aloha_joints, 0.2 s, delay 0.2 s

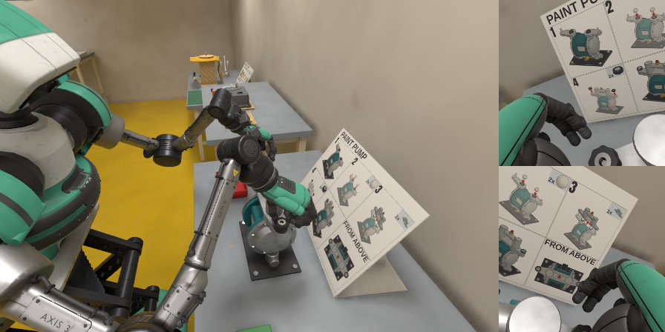R joints 61 28 -40 108 28 -104 62, 566 -116 972, 3 12 -99, 95 -30 -1, 41, tips 18 17 125, 24 73 125, 6 72 125, -10 40 66, -21 39 60. L joints 53 20 -29 110 18 -108 51, 560 129 972, 3 -12 -99, -95 -30 1, 39, tips 13 -18 124, 23 -72 125, 6 -72 125, -10 -40 66, -22 -39 60. Torso joints 218. Base. Camera 403 -517 1386, 15 83 -54, 98 -19 -2
[0.927, 0.354, -0.506, 1.924, 0.311, -1.889, 0.897, 0.41, 0.013, -0.018, 0.124, 0.023, -0.072, 0.125, 0.006, -0.072, 0.125, -0.010, -0.040, 0.066, -0.022, -0.039, 0.060, 1.072, 0.485, -0.698, 1.887, 0.493, -1.812, 1.076, 0.43, 0.018, 0.017, 0.125, 0.024, 0.073, 0.125, 0.006, 0.072, 0.125, -0.010, 0.040, 0.066, -0.021, 0.039, 0.060, 0.218, 0.000, 0.000, 0.000]

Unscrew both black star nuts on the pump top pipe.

[0.930, 0.322, -0.539, 1.939, 0.282, -1.911, 0.930, 0.40, 0.016, -0.020, 0.124, 0.023, -0.073, 0.125, 0.006, -0.073, 0.125, -0.010, -0.041, 0.066, -0.021, -0.039, 0.060, 1.035, 0.525, -0.675, 1.961, 0.502, -1.835, 1.086, 0.39, 0.014, 0.022, 0.124, 0.024, 0.074, 0.125, 0.006, 0.074, 0.125, -0.010, 0.040, 0.066, -0.021, 0.039, 0.060, 0.218, 0.000, 0.000, -0.001]
